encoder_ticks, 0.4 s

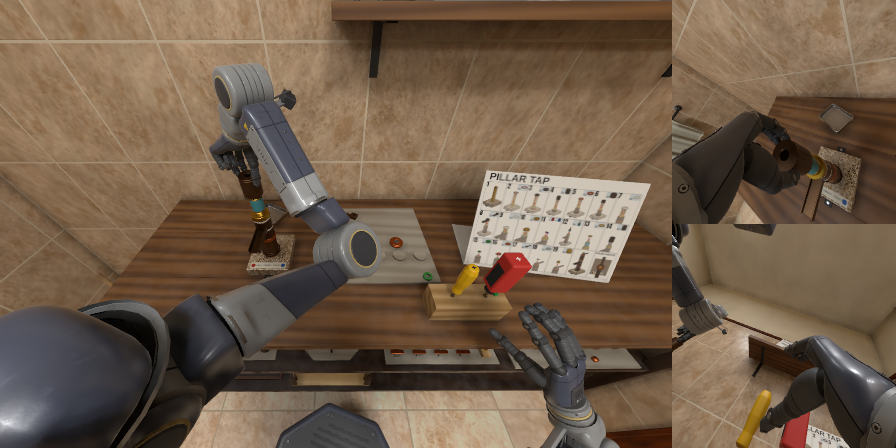R joints 84 -6 -34 87 127 -103 -97, 377 -237 175, 70 71 7, -12 2 99, 96, tips 15 -12 123, 21 106 124, 4 106 125, -13 107 122, -28 104 102. L joints -23 82 45 91 -82 -98 4, 495 376 315, 0 0 -100, -40 -92 0, 41, tips 16 -18 124, 24 -74 126, 7 -75 125, -10 -43 56, -22 -42 51. Torso joints 547. Base. Head 18 44. Camera 112 25 612, 68 22 -70, 31 -95 0
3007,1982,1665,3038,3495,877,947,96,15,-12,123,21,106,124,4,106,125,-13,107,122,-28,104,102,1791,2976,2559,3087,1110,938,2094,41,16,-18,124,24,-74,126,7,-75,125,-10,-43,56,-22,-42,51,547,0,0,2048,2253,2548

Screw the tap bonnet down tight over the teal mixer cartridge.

3007,1982,1665,3038,3495,877,947,96,15,-12,123,21,106,124,4,106,125,-13,107,122,-28,104,102,1783,2958,2564,3100,1117,942,2098,27,17,-40,119,22,-62,123,7,-64,122,-11,-43,56,-21,-41,52,547,0,0,2048,2253,2548
